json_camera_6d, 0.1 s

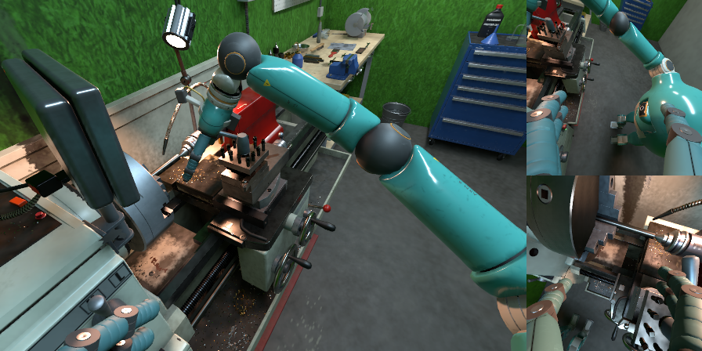R -143 -47 573, -44 63 63, 13 -65 75, 121, tips 0 -70 146, 12 68 146, -12 68 147. L -35 128 156, 54 11 84, 82 15 -55, 126, tips 0 75 145, 12 -74 147, -12 -74 147. Camera 1522, -3 -76 -65
{"right": {"position": [-0.143, -0.047, 0.573], "rotation": [-0.887, -0.413, -0.206, 0.132, -0.653, 0.746], "gripper": 0.121, "thumb": [0.000, -0.070, 0.146], "index": [0.012, 0.068, 0.146], "middle": [-0.012, 0.068, 0.147]}, "left": {"position": [-0.035, 0.128, 0.156], "rotation": [0.185, -0.983, 0.010, 0.824, 0.150, -0.547], "gripper": 0.126, "thumb": [0.000, 0.075, 0.145], "index": [0.012, -0.074, 0.147], "middle": [-0.012, -0.074, 0.147]}}

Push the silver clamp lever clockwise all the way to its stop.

{"right": {"position": [-0.146, -0.054, 0.583], "rotation": [-0.866, -0.457, -0.202, 0.167, -0.645, 0.746], "gripper": 0.120, "thumb": [0.000, -0.070, 0.146], "index": [0.012, 0.068, 0.147], "middle": [-0.012, 0.067, 0.147]}, "left": {"position": [-0.035, 0.128, 0.156], "rotation": [0.185, -0.983, 0.010, 0.824, 0.150, -0.547], "gripper": 0.126, "thumb": [0.000, 0.075, 0.145], "index": [0.012, -0.074, 0.147], "middle": [-0.012, -0.074, 0.147]}}
